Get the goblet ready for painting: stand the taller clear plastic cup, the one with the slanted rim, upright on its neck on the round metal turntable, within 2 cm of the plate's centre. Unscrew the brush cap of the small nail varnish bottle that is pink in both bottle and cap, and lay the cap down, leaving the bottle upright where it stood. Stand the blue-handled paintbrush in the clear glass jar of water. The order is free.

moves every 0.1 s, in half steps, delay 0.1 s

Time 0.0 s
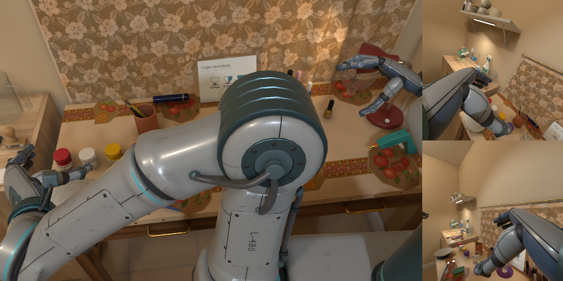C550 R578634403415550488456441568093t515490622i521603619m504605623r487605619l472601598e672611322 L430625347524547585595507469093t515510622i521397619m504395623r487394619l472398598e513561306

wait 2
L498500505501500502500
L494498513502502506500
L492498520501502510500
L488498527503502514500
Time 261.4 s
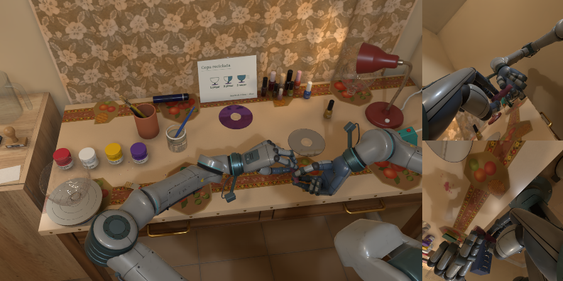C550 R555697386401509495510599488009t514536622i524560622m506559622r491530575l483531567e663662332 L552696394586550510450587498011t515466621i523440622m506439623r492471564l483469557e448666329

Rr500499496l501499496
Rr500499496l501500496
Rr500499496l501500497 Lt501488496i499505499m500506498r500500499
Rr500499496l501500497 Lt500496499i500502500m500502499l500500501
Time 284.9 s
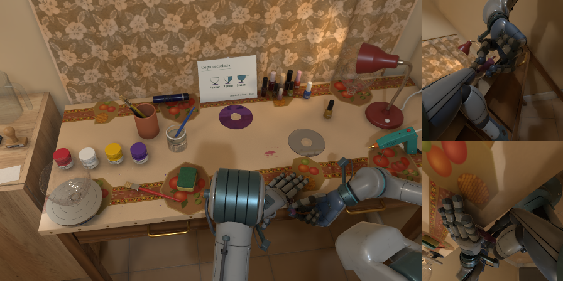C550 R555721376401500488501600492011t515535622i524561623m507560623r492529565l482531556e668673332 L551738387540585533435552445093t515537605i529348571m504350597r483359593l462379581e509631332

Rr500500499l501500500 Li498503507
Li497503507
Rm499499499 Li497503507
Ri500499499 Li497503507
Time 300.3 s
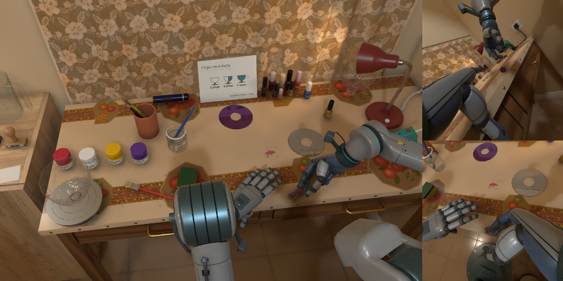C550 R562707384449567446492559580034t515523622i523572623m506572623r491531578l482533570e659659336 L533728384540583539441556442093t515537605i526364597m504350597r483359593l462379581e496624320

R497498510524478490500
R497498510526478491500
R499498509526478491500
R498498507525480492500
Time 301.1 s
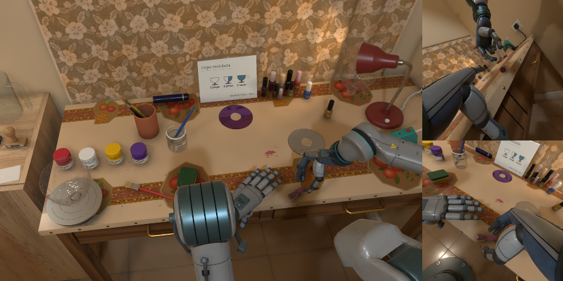C550 R562707389476591465469528591034t515523622i523572623m506572623r491531578l482533570e655654336 L533728384540583539441556442093t515537605i526364597m504350597r483359593l462379581e496624320

R499500509526478491500
R499500509525480492500
R500498506526478491500
R500500506526478489500
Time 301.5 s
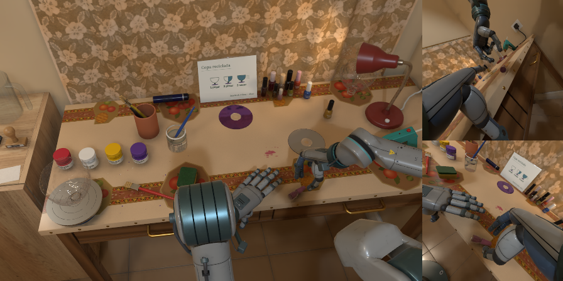C550 R562707391488597480456513589034t515523622i523572623m506572623r491531578l482533570e655653335 L533728384540583539441556442093t515537605i526364597m504350597r483359593l462379581e496624320

R500510506525480492500
R498520505521482493500
R499528504513490495500
R500530500
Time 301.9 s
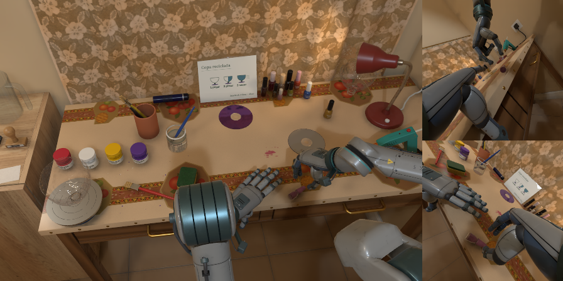C550 R562710393496600496444501583034t515523622i523572623m506572623r491531578l482533570e656652334 L533728384540583539441556442093t515537605i526364597m504350597r483359593l462379581e496624320

R500520500
hold
hold
hold
R500508500t500505500i500496500m500496500
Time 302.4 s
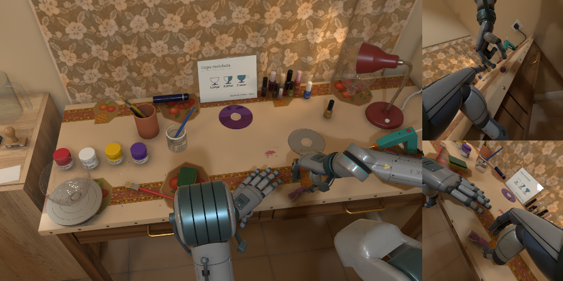C550 R562713393496600497444500583034t515523622i523572623m506572623r491531578l482533570e656653335 L533728384540583539441556442093t515537605i526364597m504350597r483359593l462379581e496624320

R499514498
R499518498m500496500
R499518498t500503499i500499500m500499500
R499518498t500508498i500497500m500497499r500499497l501499498
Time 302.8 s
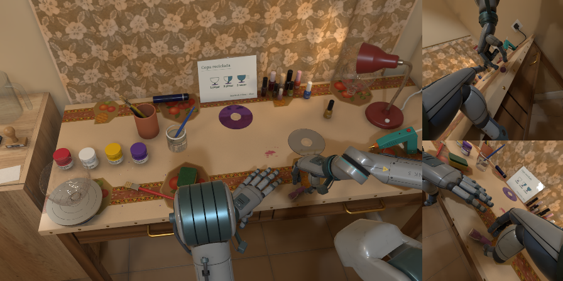C550 R562716393496600497444500583025t515527622i523568623m506568623r491531578l482533570e656654336 L533728384540583539441556442093t515537605i526364597m504350597r483359593l462379581e496624320

R499516498t500502499i501500500m500499500r500500499l500500501
R499510498t500506498i500497499m500496499r500499498l501500499
Rt500496501i500501500m500501501r500500501l500501502
Ri500500501
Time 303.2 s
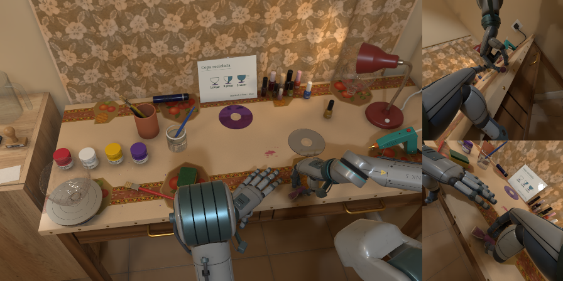C550 R562719393496600497444500583017t515533620i524566622m506565622r491531577l482532569e656654336 L533728384540583539441556442093t515537605i526364597m504350597r483359593l462379581e496624320

Ri500501501
Rl500500501
hold
R500502500i500502500
hold
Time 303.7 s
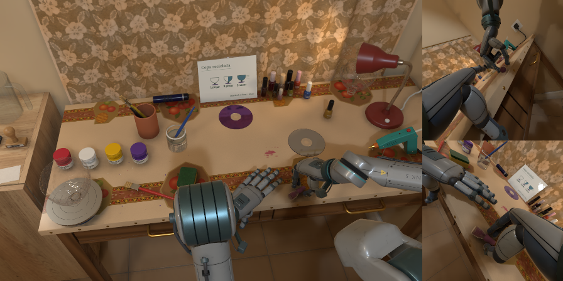C550 R562719393496600497444500583024t515528622i524567623m506567623r491531579l482532571e656654336 L533728384540583539441556442093t515537605i526364597m504350597r483359593l462379581e496624320

R500502500
hold
hold
Rt500504500i500489498m500495500
hold
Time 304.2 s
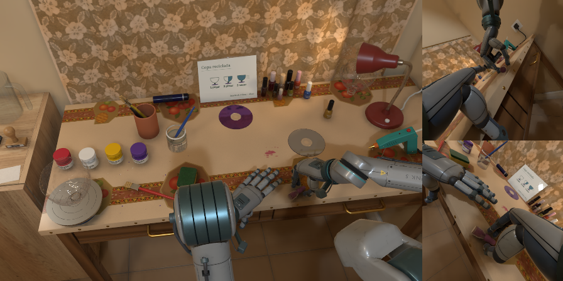C550 R562719393496600497444500583024t515528622i524569624m506567623r491531579l482532571e656655336 L533728384540583539441556442093t515537605i526364597m504350597r483359593l462379581e496624320

Rt500504500i500492499m500494500
Rt500504500i500499500m500494500
Rt500499500i500505501m500494500
Rm500494500
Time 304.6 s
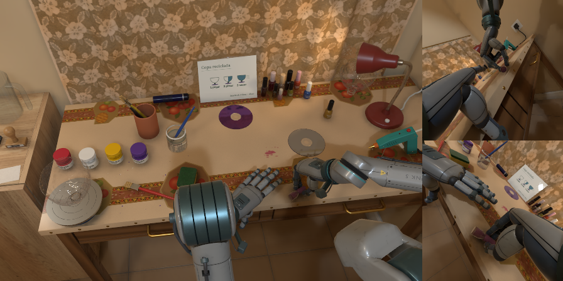C550 R562719393496600497444500583013t515532622i524560622m506560623r491531579l482532571e655655336 L533728384540583539441556442093t515537605i526364597m504350597r483359593l462379581e496624320

Rt500503499i499498499m500499499r500500499
Rt500510497i499493498m500497497r500499497l501500498
Rt501515496i499490498m500495497r500499496l502499496
Rt501514495i499492498m500492496r500499496
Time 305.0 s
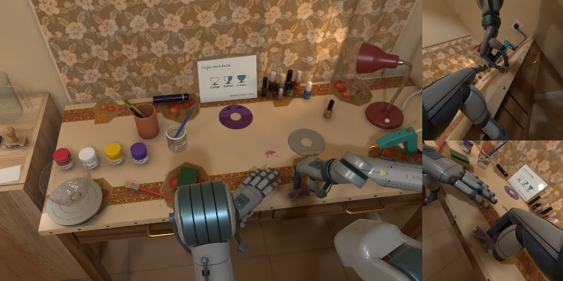C550 R562719393496600497444500583010t515533621i523560622m506557622r492531577l482532569e655655336 L533728384540583539441556442093t515537605i526364597m504350597r483359593l462379581e496624320

Rr500499496l502499496
Rr500499496l501499496
Rm499493497r500499496l501499496
Rr500499496l501499496
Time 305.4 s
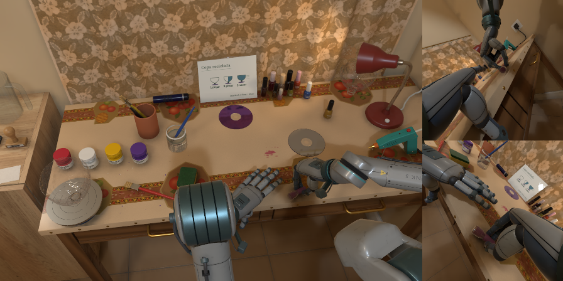C550 R562719393496600497444500583009t515534621i524559622m507557622r492530573l483531564e655655336 L533728384540583539441556442093t515537605i526364597m504350597r483359593l462379581e496624320

Rr500499496l501500496
R500498500t502516494i499492498m499492496r500499496
R500492500r500499496l500500498
R500486500r500500496l500501498
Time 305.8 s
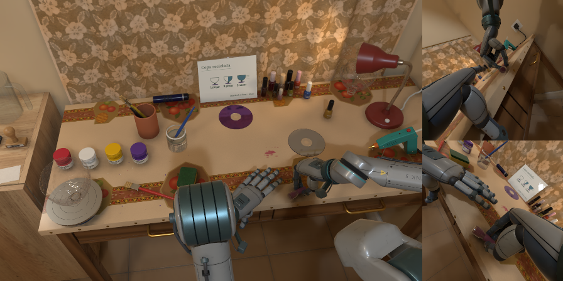C550 R562719393496600497444500583009t515534621i524559622m506557622r492528568l484530559e655654336 L533728384540583539441556442093t515537605i526364597m504350597r483359593l462379581e496624320

R500484500
R500490500
R500496500r500500497
hold
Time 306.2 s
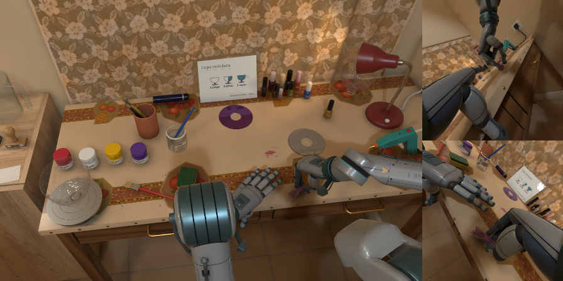C550 R562717393496600497444500583008t515534622i524558622m506556622r492528566l483531557e656654336 L533728384540583539441556442093t515537605i526364597m504350597r483359593l462379581e496624320

hold
R498482501
R498464501498502501500
R499460498491508503500
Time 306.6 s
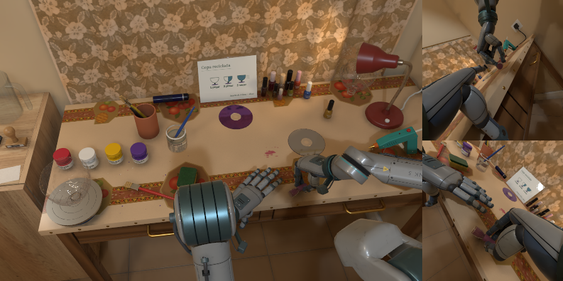C550 R562714393496600497444500583008t515534622i524558622m506556622r492528565l483531557e656653335 L533728384540583539441556442093t515537605i526364597m504350597r483359593l462379581e496624320

R499468496484516508500
R499480496478522510500
R499494496474522511500
R498500494474522511500
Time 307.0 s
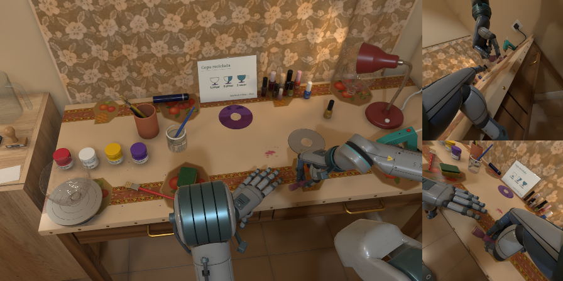C550 R561708391489598485455509589008t515534622i524558622m506556622r492528565l483531557e655652335 L533728384540583539441556442093t515537605i526364597m504350597r483359593l462379581e496624320

R498502494474524511500t503517493m499493497r500501498
R498502494474524511500
R499502492474522511500
R499502492475522513500
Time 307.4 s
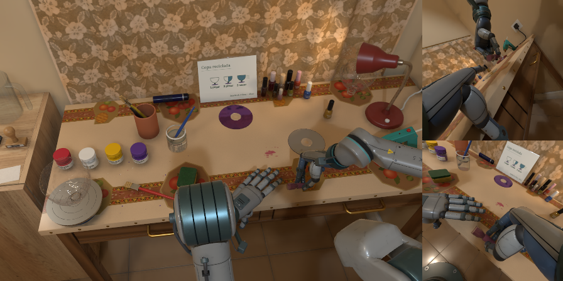C550 R561708389476592469469523592008t515534621i524558622m506556622r492529564l483531557e655653336 L533728384540583539441556442093t515537605i526364597m504350597r483359593l462379581e496624320

R498500494475524513500
R500502494474524511500
R500502494474524511500i498491497m500493497
R500502494474522511500
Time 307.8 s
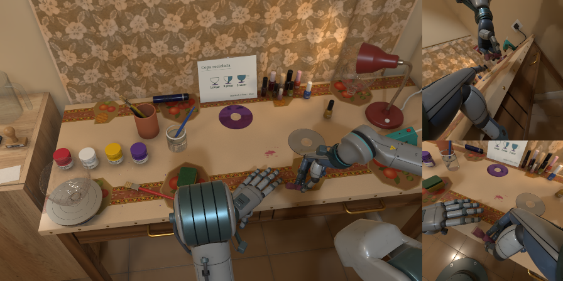C550 R560708387462582457483539590008t515534621i524558622m505556622r492529564l483531557e656656337 L533728384540583539441556442093t515537605i526364597m504350597r483359593l462379581e496624320

R499502492474522511500
R499504492476524510500
R499502492476524510500
R499502490475522513500
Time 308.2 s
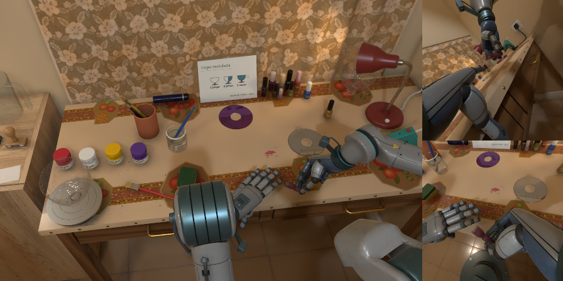C550 R559708385447569451494555584008t516534621i524559622m506557622r492529564l483531557e658658337 L533728384540583539441556442093t515537605i526364597m504350597r483359593l462379581e496624320

R499502492475522513500
R499504492474524511500
R499504490474524511500
R499504490474522511500
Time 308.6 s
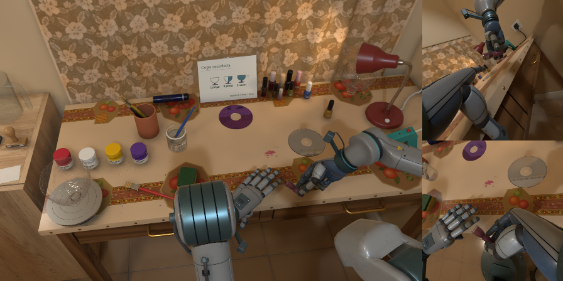C550 R558708383432554450503570572008t516534621i524559622m506557622r492529564l483531557e660661336 L533728384540583539441556442093t515537605i526364597m504350597r483359593l462379581e496624320

R499502490476522510500
R497502491476522510500
R499502490475524513500
R498504488475524513500
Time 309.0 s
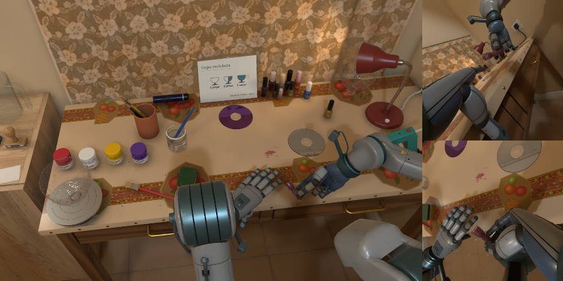C550 R557708381420538454507582556008t516534621i524559622m506557622r492529564l483531557e663664335 L533728384540583539441556442093t515537605i526364597m504350597r483359593l462379581e496624320

R498504488474522511500
R498502488474522511500
R498502488474524511500
R498504488474524511500
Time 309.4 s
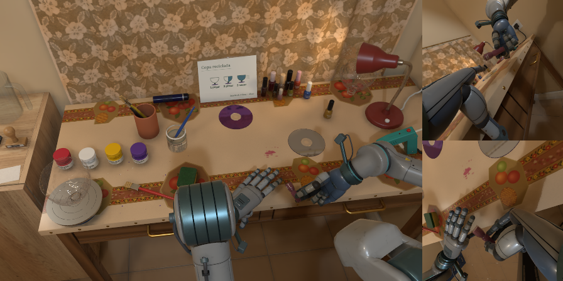C550 R556708379410522463508592538008t516534621i524559622m506557622r492529564l483531557e666668332 L533728384540583539441556442093t515537605i526364597m504350597r483359593l462379581e496624320

R498504488475522513500
R498502488475522513500
R498504488476522510500 L503500501
R496512489476522510500 L516500503500502500500
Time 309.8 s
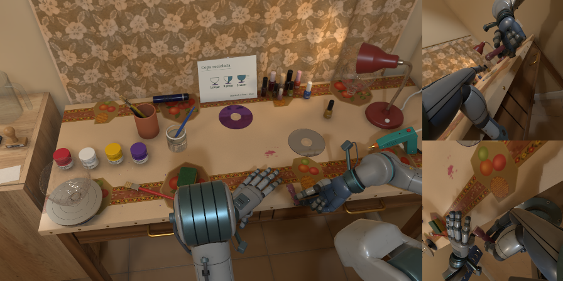C550 R556709377403508477504598518008t516534621i524559622m506557622r492529564l483531557e669672329 L533728384540583539441556442093t515537605i526364597m504350597r483359593l462379581e496624320

R497522491480518509500 L531502504
R501534496487512506500 L551504506500504500500
R500542500 L562508508500506500500
R500540500498502501500 L558512508500506500500
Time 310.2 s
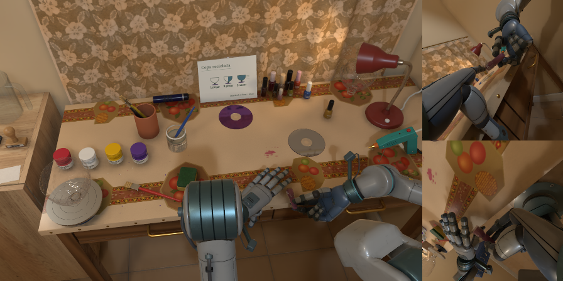C550 R555714376401500488499600505008t516534621i524559622m506557622r492529564l483531557e671675327 L542729385541583538439556443093t515537605i526364597m504350597r483359593l462379581e500625322

R500534500t502516494i498490497m500494498 L545514508
R500520500 L534514507
L526514508
L514510504
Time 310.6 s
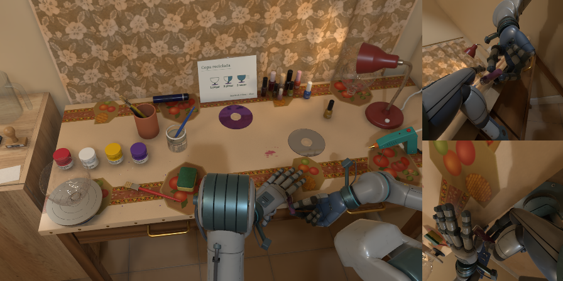C550 R555720376401500488499600505009t516534621i523559622m506557623r492529564l483531557e671677328 L551732386541583537438556444093t515537605i526364597m504350597r483359593l462379581e505627326

L503504501
hold
hold
R499502498t502517493i498489496m499493496 L503506503
R501504497498502501500t502518492i498488496m499492496 L504514507
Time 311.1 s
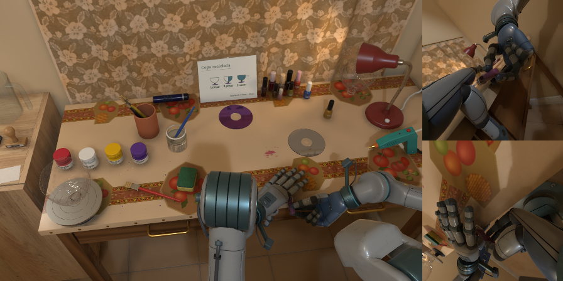C550 R555720376401500488500600505009t516534621i523559622m506557623r492529564l483531557e671677328 L552733387541583537438556444093t515537605i526364597m504350597r483359593l462379581e506628328

R501506497t502519492 L504516505
L501516502
R500502500 L500512500
L500512500
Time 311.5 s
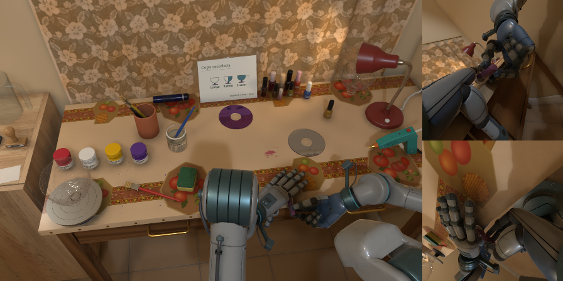C550 R555721375401500489499600504008t515534621i523559622m506556622r492529564l483531557e671678328 L553735388541583537438556444093t515537605i526364597m504350597r483359593l462379581e507630331

L500510500i500499499
L500512500500502500500
L500516500
L499520498
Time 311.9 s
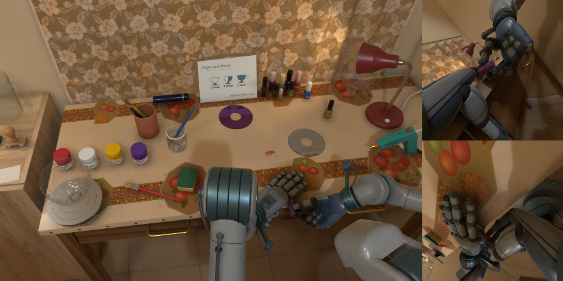C550 R555721376401500489499600504008t516535621i523559622m506556622r492529564l483531557e671678328 L553737388542583537438556445093t515537605i526363596m504350597r483359593l462379581e507632333

hold
L498520501
hold
hold
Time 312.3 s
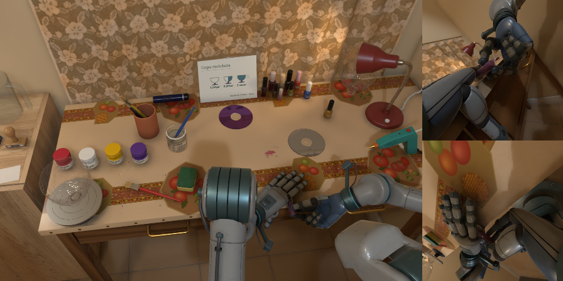C550 R555721375401500489499600504008t516535621i523559622m506556622r492529564l483531557e671678328 L553737388542583537438556445093t515537605i526362595m504350597r483359593l462379581e507632333

Rt502523490i498485495m500491496 L500520500
Rt504535480i496477491m499483491r499500499l501500502
Rt506540474i496474489m499480488l501500501
Rt506540474i494473488m498479488
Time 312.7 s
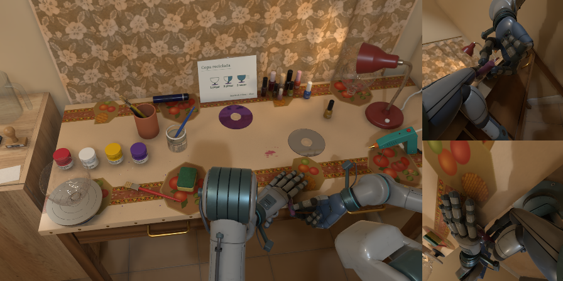C550 R555721375401500489499600504007t516536621i525559622m507556622r492529564l483531557e671678328 L553737388542583537438556445093t515537605i526362595m504350597r483359593l462379581e507632333

hold
Li500501501
R501500502499500496500
R499498503500500483500e488470508 L500524500
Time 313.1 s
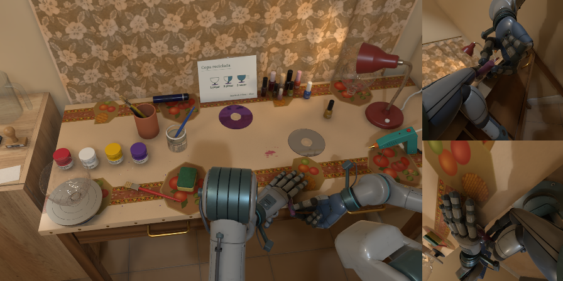C550 R555721375401500489500600504006t516536621i524559622m506556622r492529564l483531557e671678328 L553737388542583537438556445093t515537605i526361594m504350597r483359593l462379581e507632333

R499496503504500469500 L500528500
R499494503504500463500 L498530501
R497494503504500463500 L500534500i500501501
R498494505503500461500 L500534500
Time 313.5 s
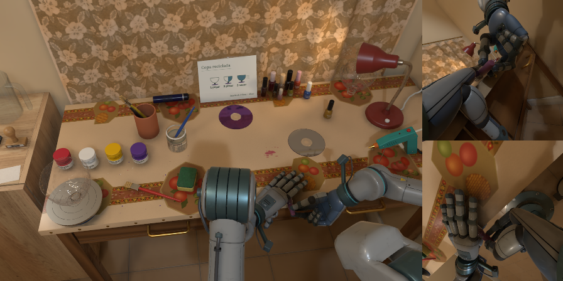C550 R555720375403522490522597507006t516537621i524559622m506556623r492529564l483531557e668669330 L553737388543582538439557445093t515537605i527361593m504350597r483359593l462379581e506632334

R499496504502500463500 Le512518521
R499498504503500478500
Rt505538475i495472487m498478486
R502502506499500498500 Li500501502
